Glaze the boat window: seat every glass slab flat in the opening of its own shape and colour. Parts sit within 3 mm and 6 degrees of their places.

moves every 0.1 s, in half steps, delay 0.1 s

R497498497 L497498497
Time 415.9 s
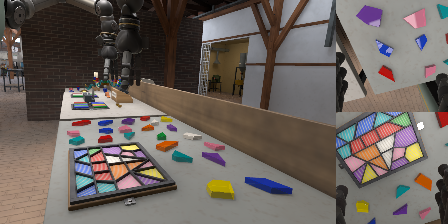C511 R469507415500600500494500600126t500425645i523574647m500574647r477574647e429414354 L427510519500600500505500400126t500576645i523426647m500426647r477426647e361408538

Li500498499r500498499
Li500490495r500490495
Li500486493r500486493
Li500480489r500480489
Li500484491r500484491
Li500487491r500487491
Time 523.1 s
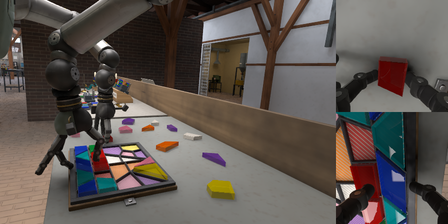C511 R442560391516598508410518460050t500465645i523602630m500533646r477599632e491448380 L438566461498600504546504411033t500526645i523419644m500475646r477416643e394452498

R500488496 L499476497
R499474497m500502500 L499460497
R499462497m500498499 L497446497r500503501
R510464491502500501500 L490444493499496502500
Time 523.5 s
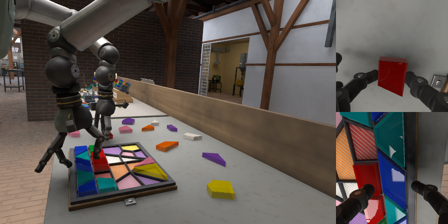C511 R442557391516598508410518460054t500465645i523602629m500536647r477599632e491446379 L438562461498600504546504411033t500526645i523422645m500475646r477419644e393449499

R526472481 L478456486498488504500
R551480468499500502500m500499500 L477472462498474504500e508484497
R579486454498500505500 L491480426499460506500
R602492442498500505500e588472364 L508486401499452508500
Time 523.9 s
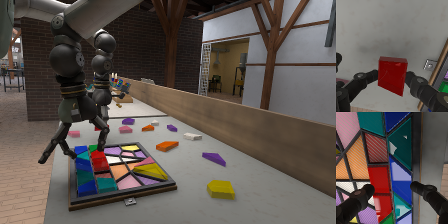C511 R448551388515599508410517460052t500465645i523602629m500534646r477599632e498440372 L434553458497600502555504417033t500526645i523422645m500475646r477421645e391444499

R615496437498500505500e576474346 L523492388499446508500
R617498442498500505500e561478335 L530496387500444509500
R617498451497500507500e542488333 L533498390500442509500
R620498461498500505500e529518334 L537500392500442509500
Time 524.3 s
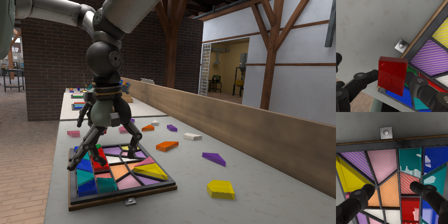C511 R473550376511599506409512459051t500465645i523602629m500534646r477599632e514434339 L439551435491600500582508444033t500526645i523422645m500475646r477422645e411446491

R624498471498500505500e515538351 L538500394501444512500e594504425
R628500482496500505500e502524400 L542502394502444510500e588500418
R628500501496500505500e498508460 L543506397504444511500e575520419
R623496532496500505500e502516501 L543508397504444511500e569516412
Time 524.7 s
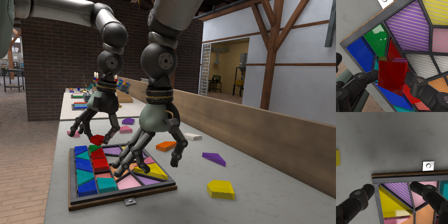C511 R500550369506600503409506459051t500465645i523602629m500534646r477599632e518438309 L448552411485599496598515483033t500526645i523422645m500475646r477422645e432448475

R612496558496500505500 L542510398504444511500e562504409
R588500569497500503500 L539510410504450511500
R563498576499500502500 L532508422505456509500
R534498561499500502500 L521506446504468506500
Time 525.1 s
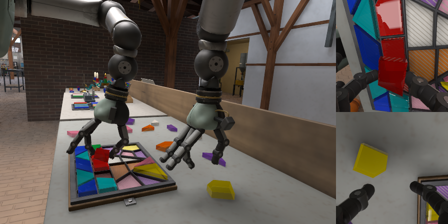C511 R525550380501600500409501459051t500465645i523602629m500534646r477599632e519440315 L458554389478597493594523524033t500526645i523422645m500475646r477422645e446452455

R517494536 L511502470501484503500
R504496515 L504500486500494500500
R498498504
hold
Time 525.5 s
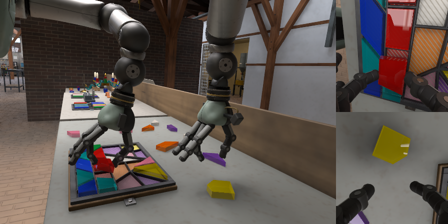C511 R531550389500600500409500459051t500465645i523602629m500534646r477599632e518441324 L461555381477597491588525539033t500526645i523422645m500475646r477422645e449455448

hold
hold
hold
R495498502 L497498503
R495496502 L494498504
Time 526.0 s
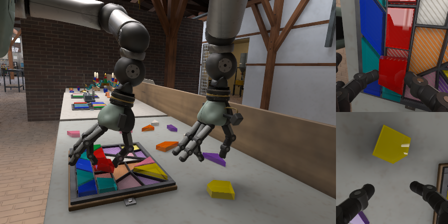C511 R531550389500600500409500459051t500465645i523602629m500534646r477599632e518442325 L461555381477597491589525539033t500526645i523422645m500475646r477422645e449455448

hold
R497498503 L497500503
hold
L497498501
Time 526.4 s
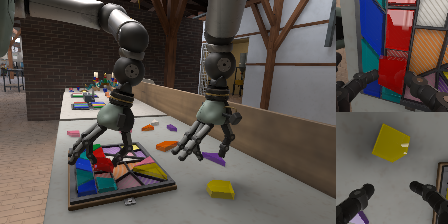C511 R531550389500600500409500459051t500465645i523602629m500534646r477599632e518442325 L461555381477597491589525539033t500526645i523422645m500475646r477422645e448455449

L497500501502500501500
L497508501504500500500
L498516499507500499500e509498480
L498522499507500499500e510496476
